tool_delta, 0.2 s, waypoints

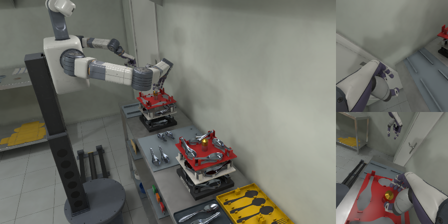R -116 602 1477, -24 97 -5, -18 0 98, 45, tips 15 17 124, 21 77 125, 4 77 125, -12 78 122, -28 80 110. L -313 556 1807, 0 100 1, -91 0 -42, 19, tips 15 -23 124, 15 -70 126, 6 -43 73, -10 -40 66, -21 -39 59. Base. Camera 847, -3 46 89, 100 5 0

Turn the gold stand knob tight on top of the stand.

R497501518518500426501t500500500i500500500m500501500r500500500l500501500 L499500500500500500501t500500500i500500500m500500499r500500500l500500500 B500500500
